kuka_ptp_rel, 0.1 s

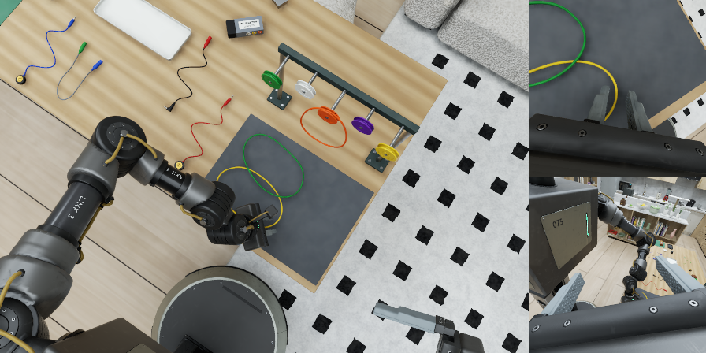R joints 66 57 -20 128 -56 52 -108, 342 -182 583, -27 92 -29, 86 36 36, 110. L joints 63 22 -110 104 -32 -45 -75, 447 45 32, 35 -34 -87, -70 -72 0, 27. Torso joints 869. Camera 367 4 1166, 16 11 -98, 54 -84 0

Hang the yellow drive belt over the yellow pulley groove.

L: PTP_REL {A1 -0.44, A2 -0.07, A3 -0.28, A4 -0.71, A5 1.00, A6 0.20, A7 -0.92}
L: GRIP(17.8)
